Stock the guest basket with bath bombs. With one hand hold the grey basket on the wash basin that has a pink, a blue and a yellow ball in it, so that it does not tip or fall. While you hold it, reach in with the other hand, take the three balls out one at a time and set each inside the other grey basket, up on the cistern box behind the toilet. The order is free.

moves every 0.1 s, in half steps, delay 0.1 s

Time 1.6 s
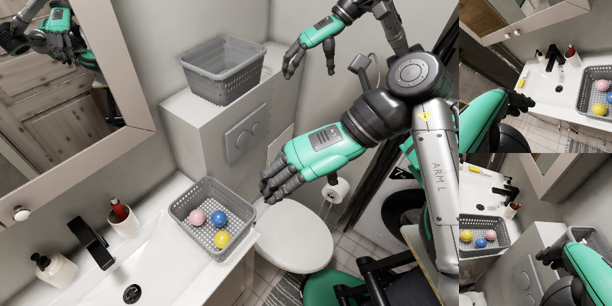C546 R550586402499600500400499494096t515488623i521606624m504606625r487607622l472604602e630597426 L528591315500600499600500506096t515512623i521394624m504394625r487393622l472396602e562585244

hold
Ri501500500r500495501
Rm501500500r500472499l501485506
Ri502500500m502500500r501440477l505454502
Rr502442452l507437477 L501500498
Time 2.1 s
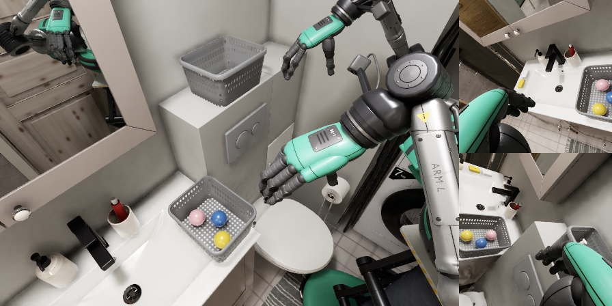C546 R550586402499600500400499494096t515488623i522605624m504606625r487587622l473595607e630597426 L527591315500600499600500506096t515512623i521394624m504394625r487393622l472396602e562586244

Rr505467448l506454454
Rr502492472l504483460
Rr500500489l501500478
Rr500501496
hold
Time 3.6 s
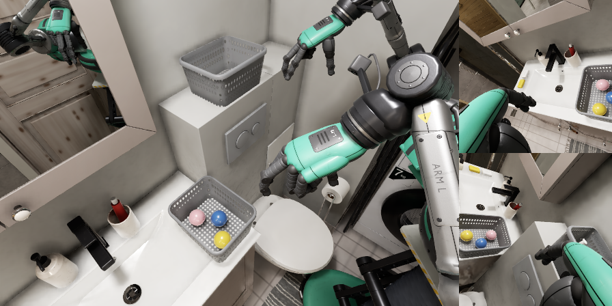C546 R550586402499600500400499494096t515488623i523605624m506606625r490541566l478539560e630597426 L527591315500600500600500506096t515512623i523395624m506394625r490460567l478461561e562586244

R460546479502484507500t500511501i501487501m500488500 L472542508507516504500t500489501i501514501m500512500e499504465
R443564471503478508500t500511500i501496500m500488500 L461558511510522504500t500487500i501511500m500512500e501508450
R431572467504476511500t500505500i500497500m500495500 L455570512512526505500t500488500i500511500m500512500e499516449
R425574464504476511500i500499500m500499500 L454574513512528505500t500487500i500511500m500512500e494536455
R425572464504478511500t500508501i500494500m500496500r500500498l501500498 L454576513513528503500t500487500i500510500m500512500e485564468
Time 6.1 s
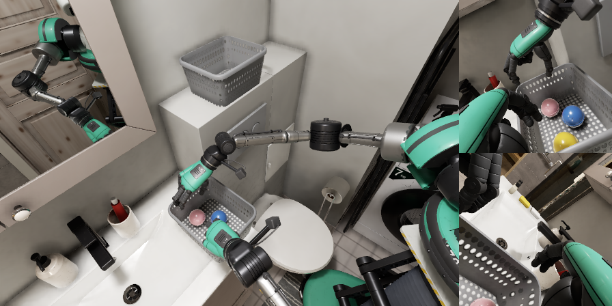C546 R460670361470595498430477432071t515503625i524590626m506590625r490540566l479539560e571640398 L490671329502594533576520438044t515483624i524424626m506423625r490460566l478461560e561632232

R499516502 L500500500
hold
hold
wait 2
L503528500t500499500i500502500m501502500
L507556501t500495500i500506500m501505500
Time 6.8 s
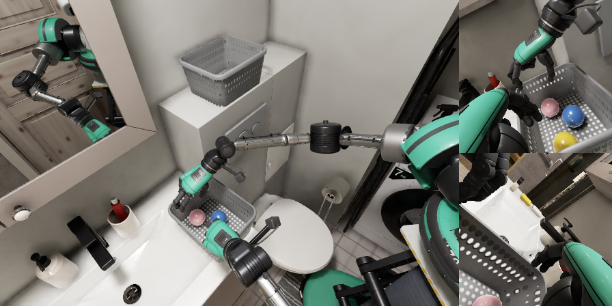C546 R459674362469595498430476432071t515503625i524590626m506590625r490540566l479539560e571641397 L490671329502594533576520438044t515483624i524424626m506423625r490460566l478461560e561633232

L509566502m500505500
L506556502t500495500i500506500m500505500
L504542501t500496500i500506500m500505500
L503528500t500496500i500506500m500505500
L502512501t500496500i500506500m500505500
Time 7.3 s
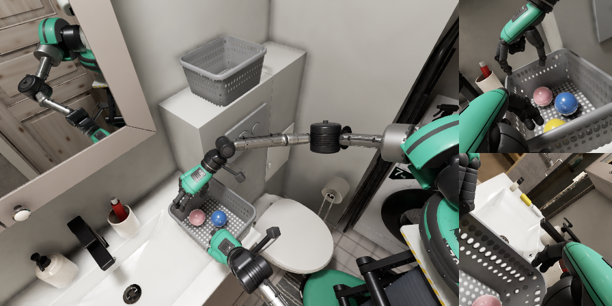C546 R459674362469595498430476432071t515503625i524590626m506590625r490540566l479539560e571641397 L492685329502594533576520438031t515477624i524432626m506430625r490460566l478461560e563639233

Lt500496500i500506500m500505500
Lt500495500i500506500m500505500
Lt500495500i500506500m500505500
Lt500495500i500506500m500505500
Lt500495500i500507500m500505500
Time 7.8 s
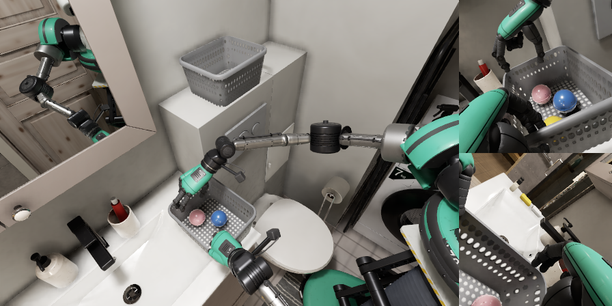C546 R459674362469595498430476432071t515503625i524590626m506590625r490540566l479539560e571641397 L492686329502594533576520438016t515470624i524442626m506438625r490460566l478461560e563640233

Lt500495500i500506500m500505500
Lt500495500m500505500
Lt500495500m500506500
Lt500499500i499504499m500501500
Lt500494498i498507498m500502499r500500499
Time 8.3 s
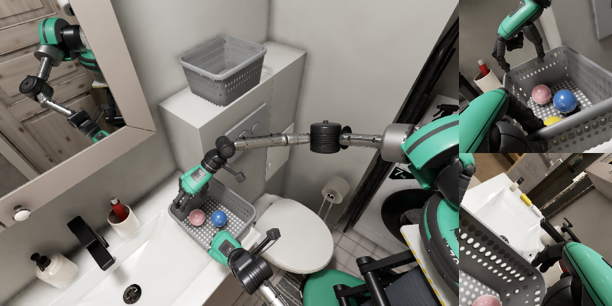C546 R459674362469595498430476432071t515503625i524590626m506590625r490540566l479539560e571641397 L492686329502594533576520438003t515464625i525447626m506446626r490460566l478461560e563640233

Lt501488496i497509497m499504497r500500497l501500497
Lt501485494i497510496m499506496
R500522503 Lm499505497r500500497l501499497
R499552507 Lt501485495i498511496m500505498r500500497l501499497
R498584509
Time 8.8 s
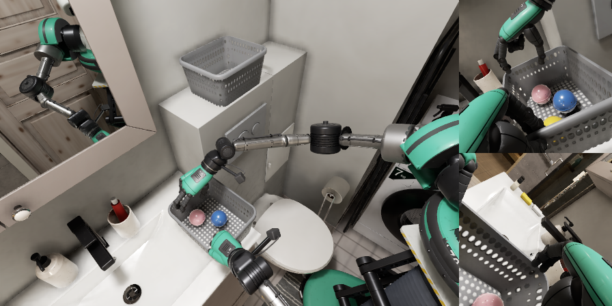C546 R459677362469595498430476432071t515503625i524590626m506590625r490540566l479539560e571642396 L492686330502594533576520438000t515463624i524448626m506447625r490460563l479461556e563640233

R499600507 Li497511496r500500497l500500498
R500598506 Lr500500497l500500498
R502582501
R502560501 Lr500499497l500499498
R501540498
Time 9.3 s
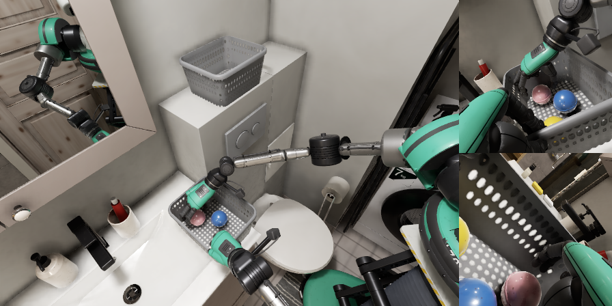C546 R459700363470595498430476432071t515503625i524590626m506590625r490540566l479539560e571649390 L492686329502594533576520438000t515464624i525449626m506448625r490460558l479460553e563640233

R501522498
hold
Lr499499499l500499499
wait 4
R499496502
hold
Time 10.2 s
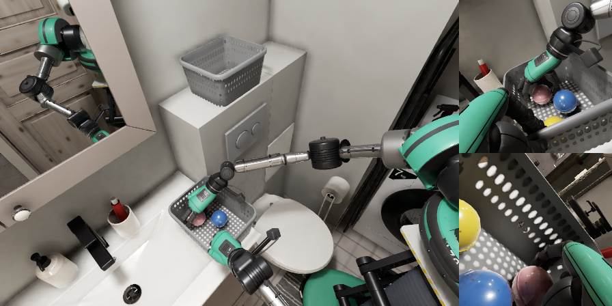C546 R459704363469595498430476432072t515503625i524590626m506590625r490540566l479539560e571651388 L492686329502594533576520438000t515464625i525449626m506448625r490458556l478458551e563640233

R500498500
hold
hold
Rt500503500i500497500m500496500
Rt500504500i500496500m500495500 Lt502484494m500503498r500499500
Rt500504500i500496500m500495500
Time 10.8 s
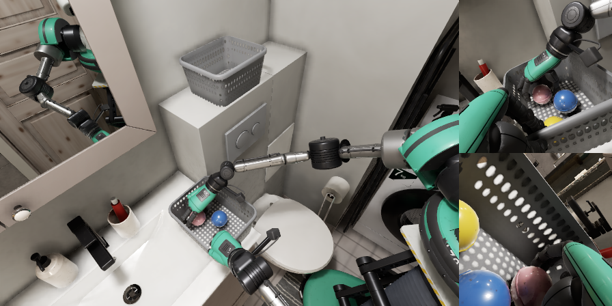C546 R459704364469595498430476432069t515505625i524588626m506588625r490540566l479539560e571651388 L492686329502594533576520438000t515464625i525449626m506448625r490458556l478458551e563640233

Rt500504500i500496500m500495500
Rt500504500i500496500m500495500
Rt500504500i500496500m500495500
Rt500504500i500495500m500495500
Rt500504500i500495500m500495500
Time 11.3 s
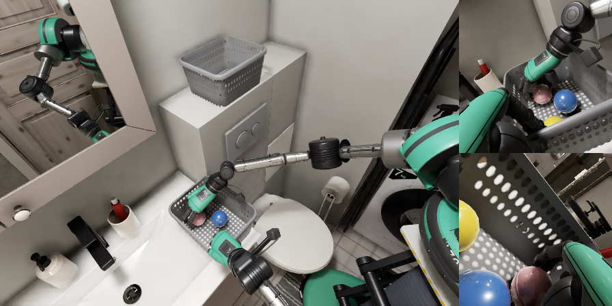C546 R459704364469595498430476432056t515511625i524582626m506581625r490540566l479539560e571651388 L492686329502594533576520438000t516464624i525449626m507448624r490457556l478458551e563640233

Rt500504500i500495500m500495500
Rt500501500i500499500m500499500
Rt500507499i500498499m500498499r500500498l500500499
Rt500514498i499495499m500496498r500500497l500500497
Rt501516498i499493499m500494498l501500497
Ri499491499m500492498r500500497
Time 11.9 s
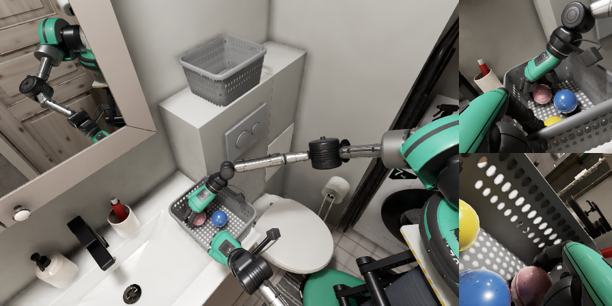C546 R459704364469595498430476432050t515513624i524580625m506578625r490540564l479539558e571651388 L492686329502594533576520438000t516464624i525449626m507448624r490457556l478458551e563640233

Rr500500497l501501498
Rl500500498
Rm500492499r500500497l500500498
R500490500l500500498
R500470500r500500497l500501498e503486518 Lt502483494i496511495m499503499
R500444500e503478527
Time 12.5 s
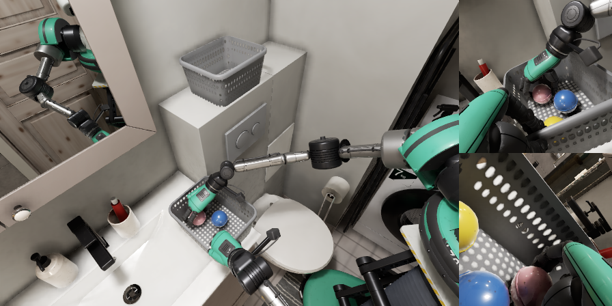C546 R459703364469595498430476432050t516513624i524579625m506577625r490540560l479540554e571651388 L492686329502594533576520438000t516464624i525449626m507448624r490457556l478458551e563640233

R500414500r500501498l500501498
R500392500
R500386500
R500386500t500514498r499501499l500501499
R500386500
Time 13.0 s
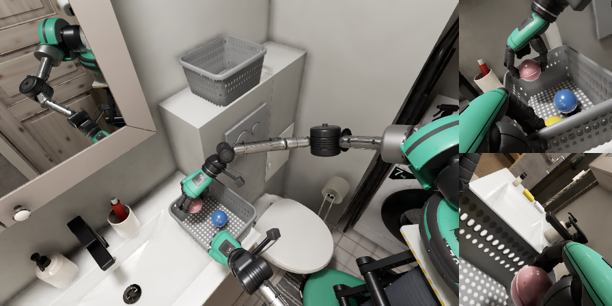C546 R459679364469595499430476432050t516513624i524579625m506577625r491541557l478541552e571644396 L492686329502594533576520438000t516464624i525449626m506448625r490457556l478458551e563640233

R502386501500502500500
R503386505500506500500r500501499e493456515
R505386510499508502500e493454515
R508386512497510500500
R511388515497514500500
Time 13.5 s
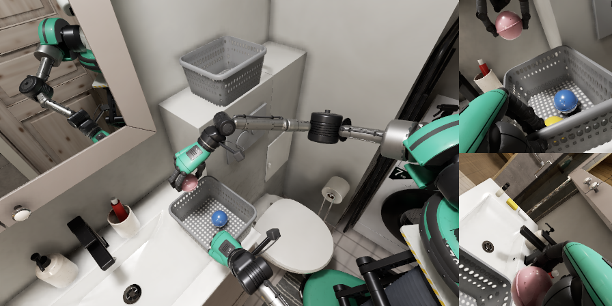C546 R460649365469595499427476436050t516513624i524579625m506577625r490542556l478542551e569633399 L492686329502594533576520438000t516464624i525449626m506448625r490457556l478458551e563640233

R514390520497518500500
R517390526496520502500
R519392530496524502500
R522394532496528502500
R525396538496532502500
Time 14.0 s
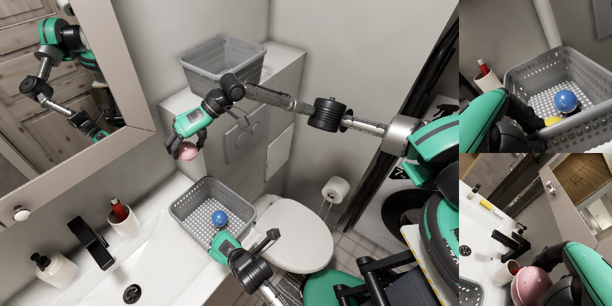C546 R464621371468595502417473451050t516513624i524579625m506577625r490542556l478542551e569623402 L492686329502594533576520438000t516464624i525449626m506448625r490457556l478458551e563640233

R527396539496534502500e506454511
R529400543493534502500
R532404549493536502500
R534410556493538502500
R533416563495538503500
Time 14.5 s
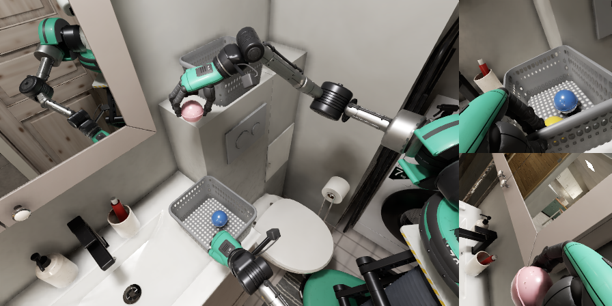C546 R472595383468594507407469481050t516513624i524579625m506577625r490542556l478542551e571612405 L492686329502594533576520438000t516464624i525449626m506448625r490457556l478458551e563640233

R533424571496538502500
R535432581496536502500
R536444590494534500500
R536456595496532502500 Lt503483494i495512495m500502499
R534468601496530502500
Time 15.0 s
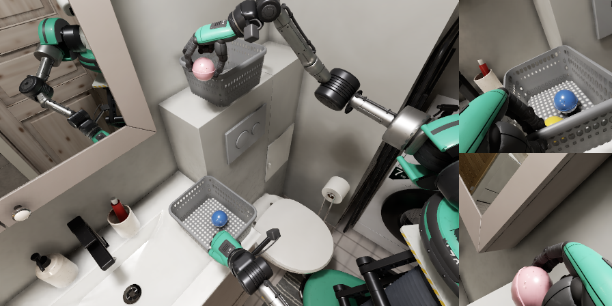C546 R481577405469594512406468514050t515513624i524579625m506577625r490542556l478542551e573603406 L492686329502594533576520438000t516463624i525449626m506447625r490457556l478458551e563640233

R533480605496526502500
R532492607496522502500e528492522
R530500606499520502500e528496522
R529506607499520502500e525496519
R527510603499518502500
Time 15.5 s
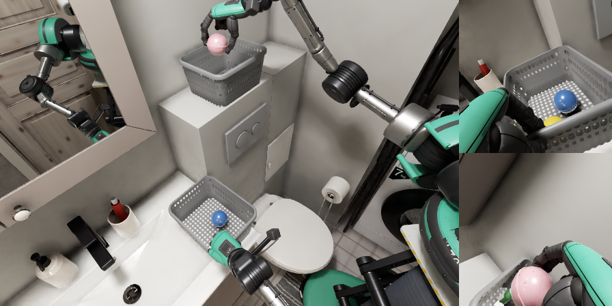C546 R489575432471594515412467535050t515513624i524579625m506577625r490542556l478542551e579600411 L492686329502594533576520438000t515463624i524449626m506447625r490457556l478458551e563640233

R526508592497516500500
R521506574499512502500
R515504553499510502500
R510502535
hold
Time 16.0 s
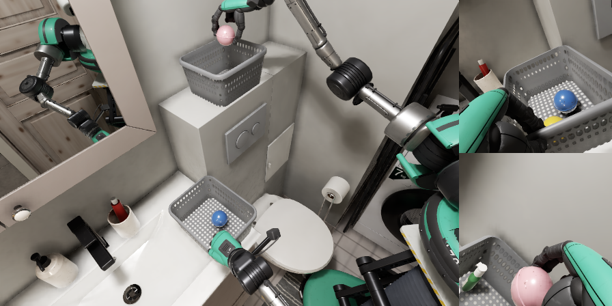C546 R494577453472595515417468546050t515513624i524579625m506577625r490542556l478542551e583600414 L492686329502594533576520438000t515463624i524449626m506447625r490457556l478458551e563640233

hold
R501498498
R501498498500502500500
hold
hold
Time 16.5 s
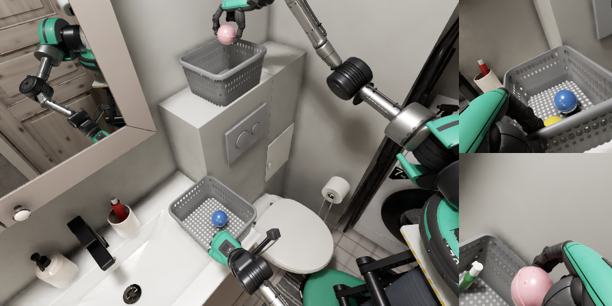C546 R494577454472595516418467547050t515513624i524579625m506577625r490542556l478542551e583599414 L492686329502594533576520438000t515463624i524449626m506447625r490457556l478458551e563640233

hold
R511522509504504490500
R520546520506508478500
R528566529508510470500
R531576532509512465500
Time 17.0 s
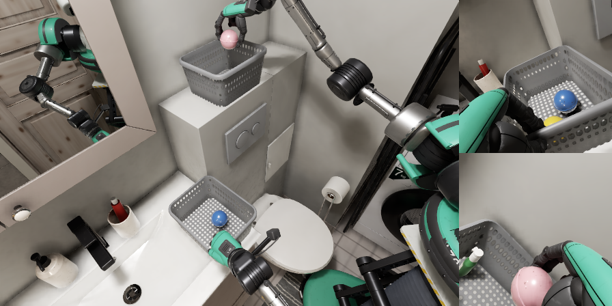C546 R497583456482596519417474549050t515513624i524579625m506577625r490542556l478542551e584600414 L492686329502594533576520438000t515463624i524449626m506447625r490457556l478458551e563640233

R531584532507514464500
R527586526507514464500
R518582519508512470500
R509574511507508477500
R503554505503506484500
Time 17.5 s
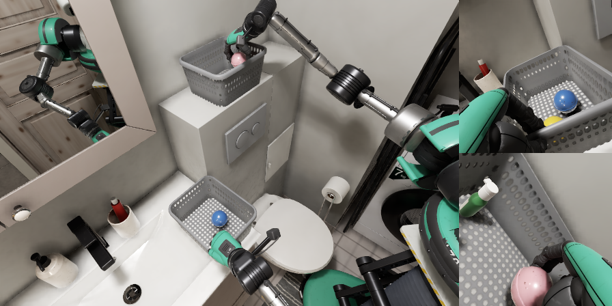C546 R504606464513595527418495558050t515513624i524579625m506577625r490542556l478542551e585606416 L492686329502594533576520438000t515463624i524449626m506447625r490457556l478458551e563640233

R500534503502504489500
R500516500
hold
hold
Lt502483494i497512495
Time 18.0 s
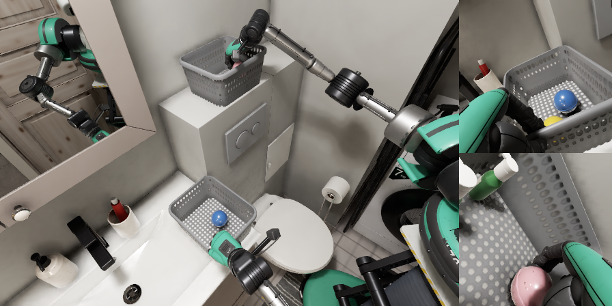C546 R505612464521594528420500559050t515513624i524579625m506577625r490542556l478542551e584608416 L492686329502594533576520438000t515463624i524449626m506447625r490457556l478458551e563640233

hold
R501502498
R501506498
R502508501
R502506501
R501508498e509500505
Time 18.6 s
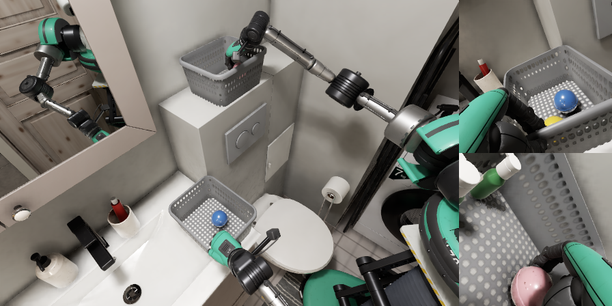C546 R505614464521594528420500559050t515513624i524579625m506577625r490542556l478542551e585609417 L492686329502594533576520438000t515463624i525449626m506447625r490457556l478458551e563640233

R501508498e509498505
R500506500
R500498500
hold
hold
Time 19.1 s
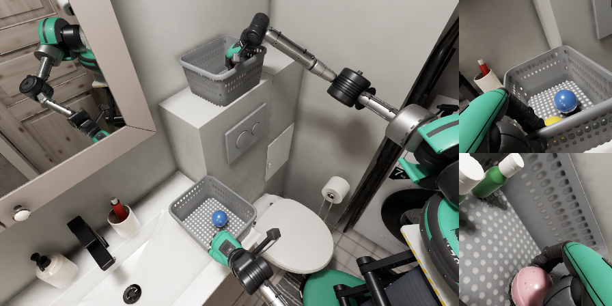C546 R505615464520594528420500559049t515513624i524579625m506577625r490542556l478542551e586609417 L492686329502594533576520438000t515463624i525449626m506447625r490457556l478458551e563640233

hold
R501498498
hold
Rt500509500i500495500m500495499
Rt500502500i500499500m500499500
Rt500499500i500501500m500501500
Rt500499500i500502500m500502500
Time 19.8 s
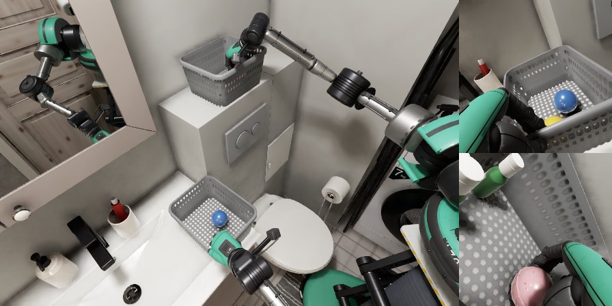C546 R505615464520594528420500559051t515512624i524579625m506577626r490542556l478542551e586609417 L492686329502594533576520438000t516463624i525449626m506447625r490457556l478458551e563640233

Rt500499500i500502500m500502500
Rt500498500i500502500m500502500
R500500500t500494500i500506500m500508500r500499502l500499501 Li495513495
Rt500492500i500509500m500511500r500497503l501498505
Rr500499506l500499503
Rr500499504l501499505
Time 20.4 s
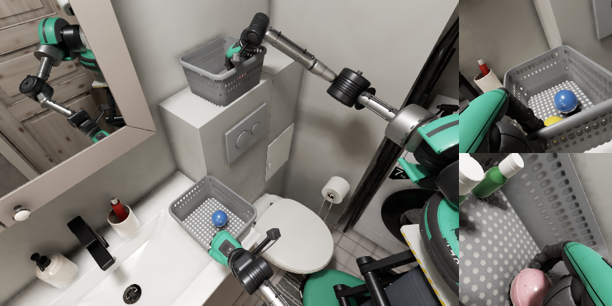C546 R505615464520594528419500559066t515506624i524586625m506586626r490541558l478541553e586609417 L492686329502594533576520438000t515463624i524449626m506447625r490457556l478458551e563640233

Rr500500503l500499504
Rt500501500r500500502
R501490498r500500502l500499502
R505466497r500500502
R505438494500500503500r500500502l501500501
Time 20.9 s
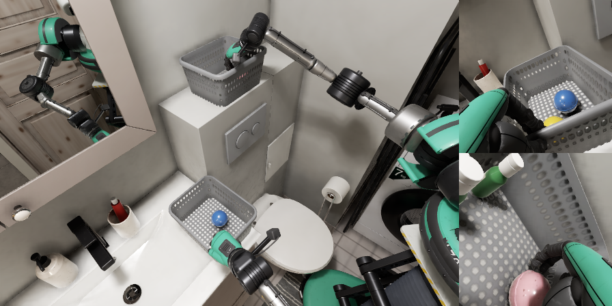C546 R505614464521594528419500559072t515503624i524590625m506590626r490540563l478539558e586609417 L492686330502594533576520438000t515463624i524449626m506447625r490457556l478458551e563640233

R505412491503498508500r500500502
R501398487504496517500
R496400483505492525500
R491412474506490529500
R485428450505488528500
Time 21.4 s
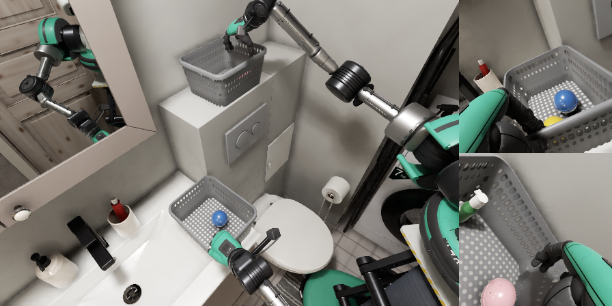C546 R505593462509595530418489557072t515503624i524590625m506590626r490540566l479539559e583602414 L492686329502594533576520438000t515463624i524449626m506447625r490457556l478458551e563640233

R481444425500484524500
R479464405500484516500
R481478396498484509500
R481484394496484507500e491500495
R481488394495484506500e492500493
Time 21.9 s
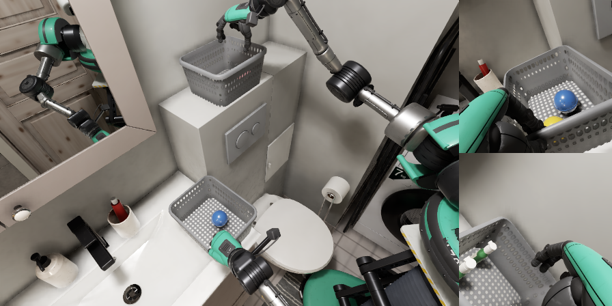C546 R500580442487594531415473546072t515503624i524590625m506590626r490540566l479539559e583603415 L492686329502594533576520438000t515463624i524449626m506447625r490457556l478458551e563640233

R481494394495484506500
R480506395493482505500
R481518396492480503500
R483532401489480501500
R485546407489478498500
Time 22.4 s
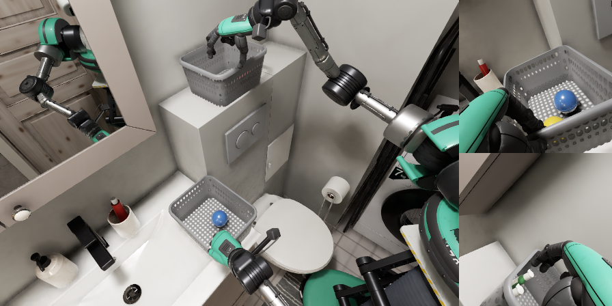C546 R494580414478594524410470533072t515503624i524590625m506590626r490540566l479539559e580604413 L492686329502594533576520438000t515463624i524449626m506447625r490457556l478458551e563640233

R485558413487478497500
R486570422487478497500
R488576429487478494500
R488582434487478494500e509526508
R489584437485478493500
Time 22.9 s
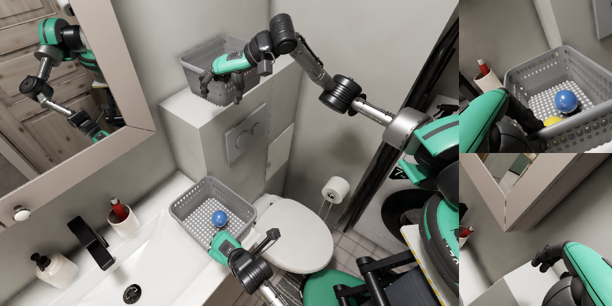C546 R490596391477597510405476517072t515503624i524590625m506590626r490540566l479539559e579612413 L492686329502594533576520438000t515463624i524449626m506447625r490457556l478458551e563640233

R490586438485478493500
R490586435487478494500
R490586435488478492500
R489586437488478492500
R489586437487480494500
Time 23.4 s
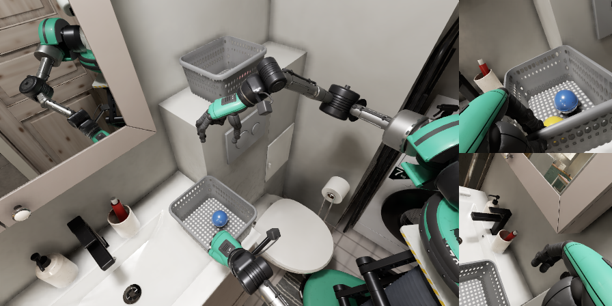C546 R487619374483598495401483500072t515503624i524590625m506590626r490540566l479539559e581620414 L492686329502594533576520438000t515463624i524449626m506447625r490457556l478458551e563640233

R489586437485480493500
R489584437485480493500
R489586437487478494500
R489588440488480495500
R489592445490482494500e490532481
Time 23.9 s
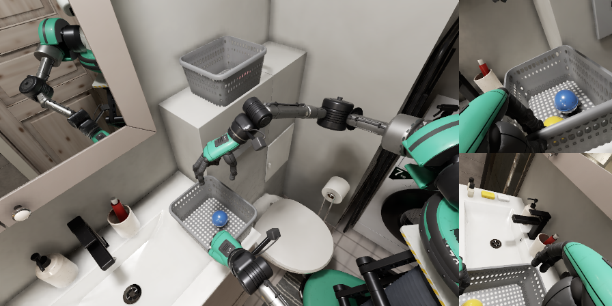C546 R484641356492598481402489483072t515503624i524590625m506590626r490540566l479539559e579630410 L492686329502594533576520438000t515463624i524449626m506447625r490457556l478458551e563640233

R488596455491484495500e494530482
R489596470493488496500
R490590484494492498500
R492576493
R496554502
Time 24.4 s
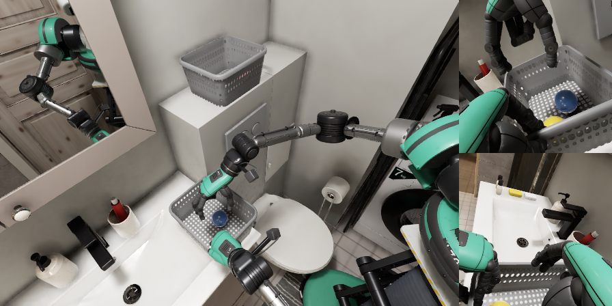C546 R481666346500596473405492471072t515503624i524590625m506590626r490540566l479539559e578638405 L492686329502594533576520438000t515463624i524449626m506447625r490457556l478458551e563640233

R499534502
R499516502
hold
hold
R507528495
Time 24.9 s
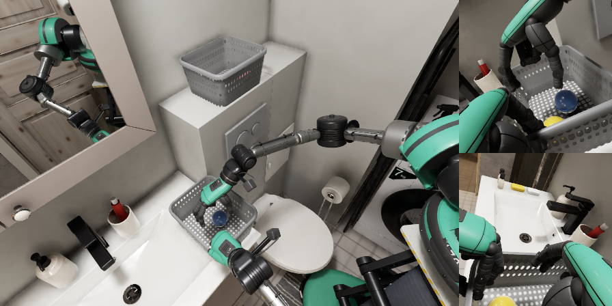C546 R480675346500596473405491470072t515503624i524590625m506590626r490540566l479539559e578641404 L492686329502594533576520438000t515463624i524449626m506447625r490457556l478458551e563640233

R512560489
R515588486
R513596488
R511590488
R508574488 Li497512495
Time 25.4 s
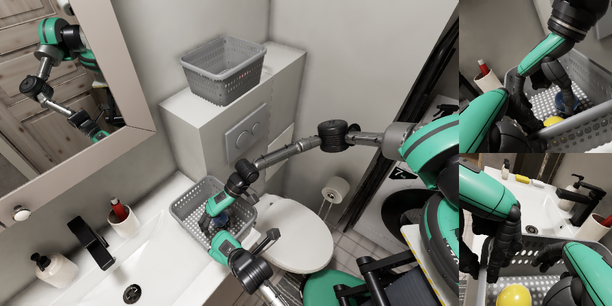C546 R483691344500596473405492471072t515503624i524590625m506590626r490540566l479539559e581647403 L492686329502594533576520438000t515463624i524449626m506447625r490457556l478458551e563640233

R505552494
R504532495
R503514497
hold
hold
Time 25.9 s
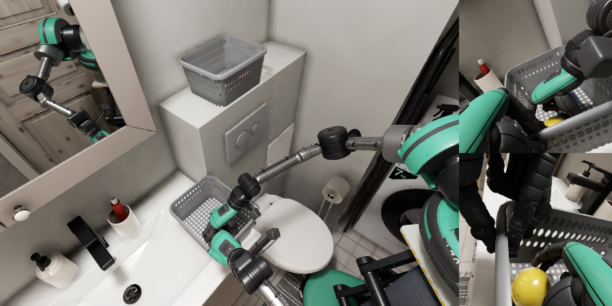C546 R484704342500596473405492471072t515503624i524590625m506590626r490540566l479539559e582652401 L492686329502594533576520438000t516464625i526450625m506448625r490457556l478458551e563640233

hold
Rt500506500i499495500m500495500
hold
Rt500506500i500495500m500495500
Rt500505500i500495500m500495500
Rt500505500i500495500m500495500
